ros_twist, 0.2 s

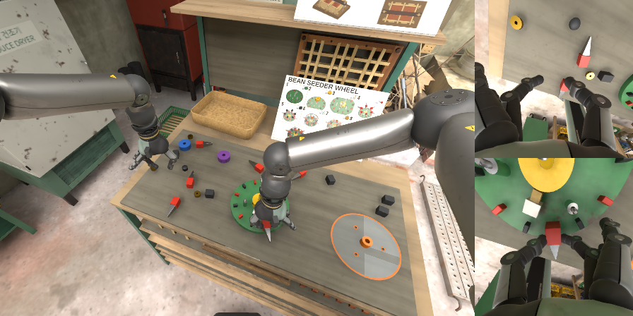R 434 -96 62, -2 -1 -100, 15 -99 1, 18, tips 0 -19 144, 23 78 145, 0 17 146, -23 85 142. L 620 270 141, 1 1 -100, -4 -100 -1, 34, tips 0 27 145, 23 -102 129, 0 -25 147, -23 -101 131. Base. Head 0 48. Camera 135 1 724, 67 0 -75, 0 -100 0

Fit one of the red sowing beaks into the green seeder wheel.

right_twist: {linear: {x: -0.001, y: 0.005, z: 0.004}, angular: {x: 0.00, y: 0.00, z: 0.00}}
right_gripper: {position: 0.005}
right_thumb: {thumb_x: 0.000, thumb_y: -0.060, thumb_z: 0.025}
right_index: {index_x: 0.000, index_y: 0.000, index_z: 0.000}
right_middle: {middle_x: 0.000, middle_y: 0.095, middle_z: 0.044}
right_ring: {ring_x: 0.000, ring_y: 0.000, ring_z: 0.000}
left_twist: {linear: {x: 0.005, y: -0.065, z: -0.045}, angular: {x: 0.00, y: 0.00, z: 0.00}}
left_gripper: {position: 0.034}
left_thumb: {thumb_x: 0.000, thumb_y: 0.000, thumb_z: 0.000}
left_index: {index_x: 0.000, index_y: 0.000, index_z: 0.000}
left_middle: {middle_x: 0.000, middle_y: 0.000, middle_z: 0.000}
left_ring: {ring_x: 0.000, ring_y: 0.000, ring_z: 0.000}
cmd_vel: {linear: {x: 0.000, y: 0.000}, angular: {z: 0.00}}
head: {pan: 0.00, tilt: 0.00}
